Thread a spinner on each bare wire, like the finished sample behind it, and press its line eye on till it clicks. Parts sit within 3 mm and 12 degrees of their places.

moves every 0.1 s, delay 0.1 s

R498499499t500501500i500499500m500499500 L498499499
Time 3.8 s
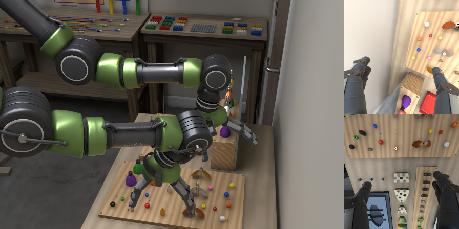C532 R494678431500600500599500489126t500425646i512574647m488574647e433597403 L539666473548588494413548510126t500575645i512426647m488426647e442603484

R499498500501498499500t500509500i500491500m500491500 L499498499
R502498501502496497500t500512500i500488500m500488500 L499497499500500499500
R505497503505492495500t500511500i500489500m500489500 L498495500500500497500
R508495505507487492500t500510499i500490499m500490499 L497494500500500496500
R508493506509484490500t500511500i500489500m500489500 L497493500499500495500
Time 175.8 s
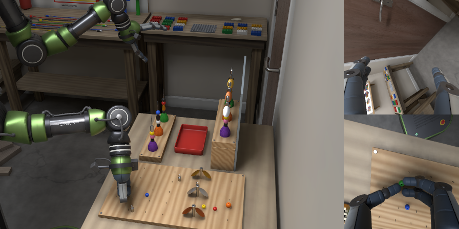C532 R465704465500600496488504599002t500490629i512511631m488507630e380637465 L482650627576556533448583478126t500575645i512426647m488426647e375636580

R506461520501494500500
R509460527501488500500
R510463532502483500500
R511466536502480501500
R512469538502479501500
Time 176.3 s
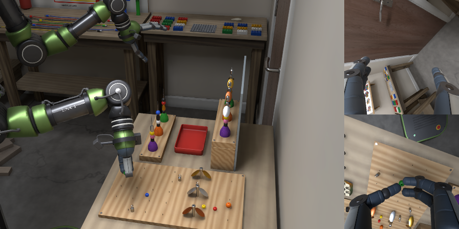C532 R469686476501600497472503596002t500490629i512511631m488507630e384638464 L482650627576556533448583478126t500575645i512426647m488426647e375636580

R513471539502478501500
R513473541502478501500
R513476542502479501500
R514477543502479501500
R514479543502479501500
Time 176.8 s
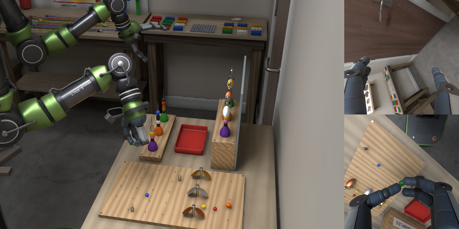C532 R474675493500600499444501583002t500490629i512511631m488507630e391639466 L482650627576556533448583478126t500575645i512426647m488426647e375636580

R515481544502478501500
R514483544502479501500
R514485544502479501500
R513489540502483501500
R511494534501488501500
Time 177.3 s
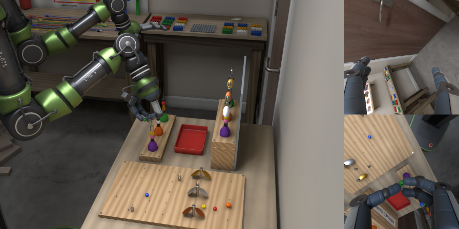C532 R481666513498600501420498560002t500490629i512511631m488507630e403639474 L482650627576556533448583478126t500575645i512426647m488426647e375636580

R507499524
R504501516
R502503509
R501504503
R500503500
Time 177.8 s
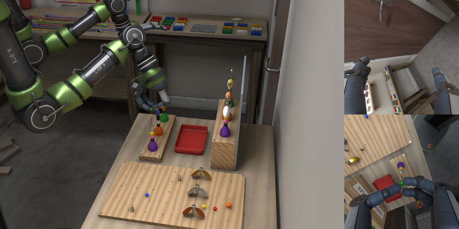C532 R484666524497600501414497552002t500490629i512511631m488507630e409638479 L482651627576556533448583478126t500575645i512426647m488426647e375636580

R499502499i500497498
hold
hold
hold
hold
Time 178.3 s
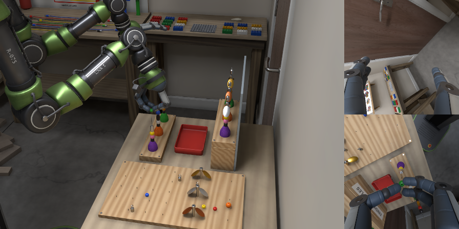C532 R484667524497600501414497552002t500490629i512511631m488507630e409638479 L482650627576556533448583478126t500575645i512426647m488426647e375636580

hold
R499504499
R499508499
R499509498
R499507499
R499505499
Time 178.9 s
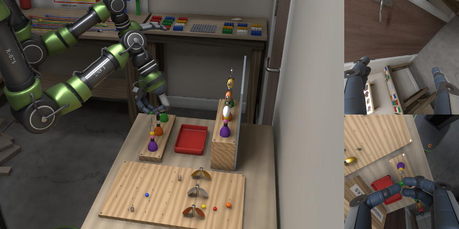C532 R484669524497600501414497552002t500490629i512511631m488507630e408638479 L482650627576556533448583478126t500575645i512426647m488426647e375636580

R499504500t500501500
R499503500
R499503499
R499502499
hold
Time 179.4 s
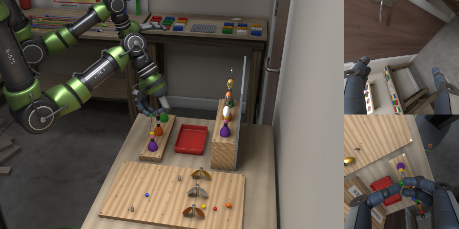C532 R484671524497600501414497552002t500490629i512511631m488507630e407638478 L482650627576556533448583478126t500575645i512426647m488426647e375636580

hold
hold
R499504500
R499509500
R499515499
R500518499
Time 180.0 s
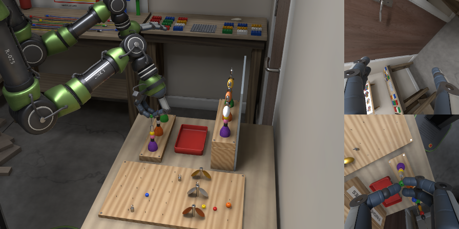C532 R484673524497600501415497552002t500490629i512511631m488507630e407638478 L482650627576556533448583478126t500575645i512426647m488426647e375636580

R499517499
R499514499
R499509500
hold
hold
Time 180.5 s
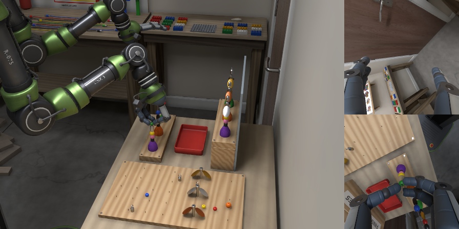C532 R484680524497600501415497552002t500490629i512511631m488507630e406638477 L482650627576556533448583478126t500575645i512426647m488426647e375636580

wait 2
Ri500498499
Rt500501500i500499500
Rt500499500i500501500m500501500
Rt500497500i500502500m500503500
Rt500496500i500504500m500504500
Rt500495500i500505500m500505500
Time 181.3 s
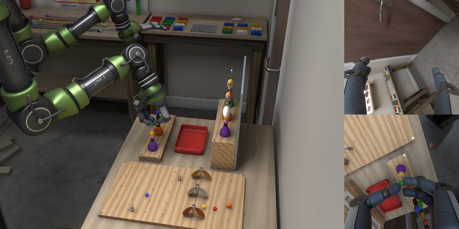C532 R484680524497600501414497552003t500489629i512511631m488508630e406638477 L482650627576556533448583478126t500575645i512426647m488426647e375636580

Rt500495500i500505500m500506501
R499499499i500502500m500505501
hold
hold
R500498499m500501500
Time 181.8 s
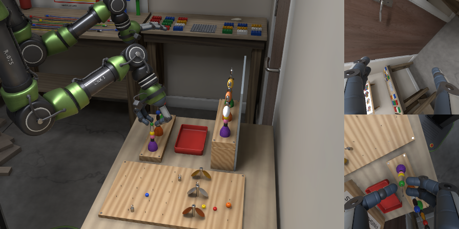C532 R484680524497600501414497552016t500483629i512516631m488515630e406638477 L482650627576556533448583478126t500575645i512426647m488426647e375636580

R500493499
R500486499
R500474498
R502464495
R508460486500502500500
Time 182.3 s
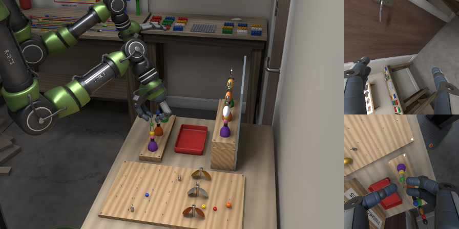C532 R485674524497600502414497552016t500483629i512516631m488516630e407638478 L482650627576556533448583478126t500575645i512426647m488426647e375636580

R516463475500506500500
R523475463500511499500
R528487455499516499500
R530499452499519499500
R531506451498520499500
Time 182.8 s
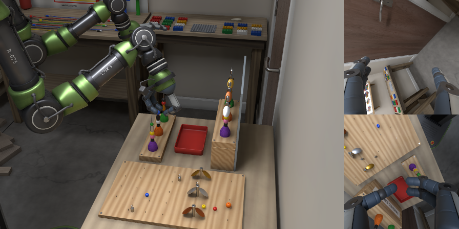C532 R494662510498600502423497564016t500483629i512516631m488516630e412637479 L482650627576556533448583478126t500575645i512426647m488426647e375636580

R530513452498520499500
R530516453498520498500
R529519454498520498500
R529521454498520498500
R529523455498520499500
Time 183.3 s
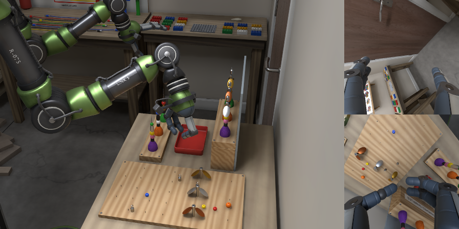C532 R508669489500600500447500585016t500483629i512516631m488516630e419636477 L482650627576556533448583478126t500575645i512426647m488426647e375636580

R528526456498520499500
R527527457498520499500
R527528457498520499500
R526530458498520499500
R525532460498519499500
